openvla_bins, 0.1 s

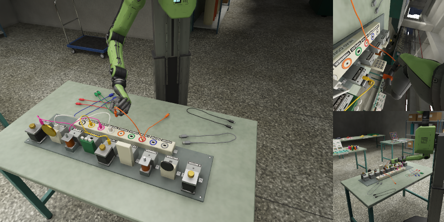R -234 16 920, -46 82 -33, 86 32 -41, 2, tips 18 34 106, 18 57 108, 6 45 62, -10 43 55. Base. Camera 796, -1 -75 -66

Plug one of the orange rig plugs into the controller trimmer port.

128 133 132 128 128 128 0 128 128 128 128 128 128 128 128 128 128 128 128 128 128 128
